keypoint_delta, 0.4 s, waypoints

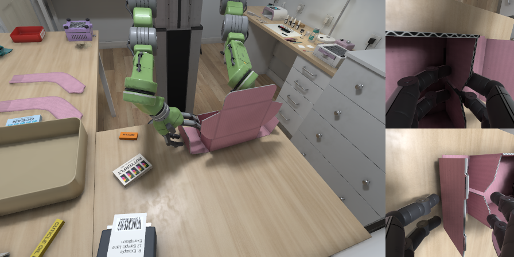R 11 513 460, 48 86 19, 80 -52 32, 71, tips 18 -22 147, 18 66 147, -18 65 148, -18 -21 147. L 272 540 578, 36 91 20, 84 -41 34, 0, tips 18 9 147, 18 -5 145, -18 -5 140, -18 10 143. Base. Camera 566, 6 71 70, 100 -8 0

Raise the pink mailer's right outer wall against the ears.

R490542494545488519532447514t500500500i500507499m500506499r500500500 L499505501501499501501499501t500475486i500530481m500510496r500487494 B500500500
